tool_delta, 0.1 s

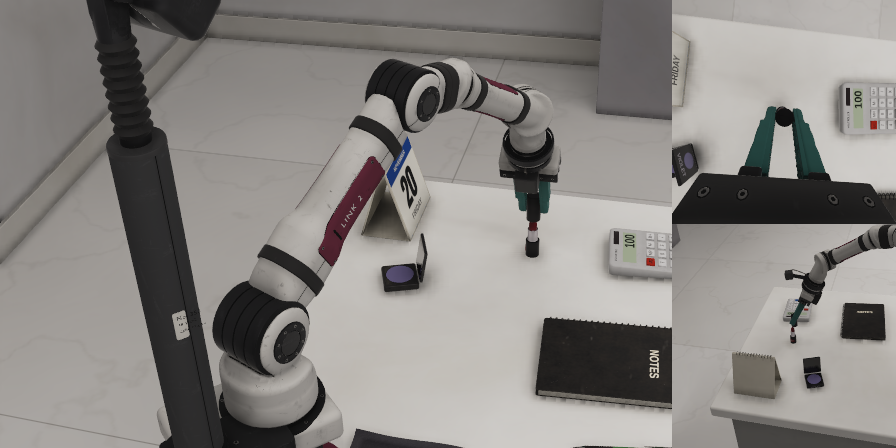R 223 954 1392, 13 90 42, 96 0 -30, 20. Camera 1053, -4 57 82, 100 8 0

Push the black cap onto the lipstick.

R501499511500501500480
